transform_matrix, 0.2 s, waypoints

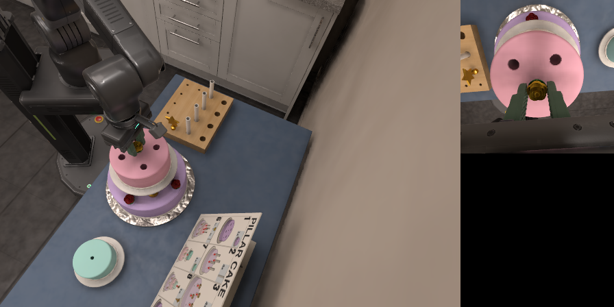R 293 -403 256, 0 0 -100, -49 -87 0, 26. Base. Camera 427 -753 869, 14 46 -88, 99 -9 11
matrix: 0.869 -0.494 -0.002 0.293 -0.494 -0.869 0.003 -0.403 -0.003 -0.002 -1.000 0.256; gripper: 0.026
base: 0.000 0.000 0.000

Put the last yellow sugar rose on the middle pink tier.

matrix: 0.869 -0.494 -0.002 0.292 -0.494 -0.869 0.001 -0.403 -0.002 0.000 -1.000 0.244; gripper: 0.021
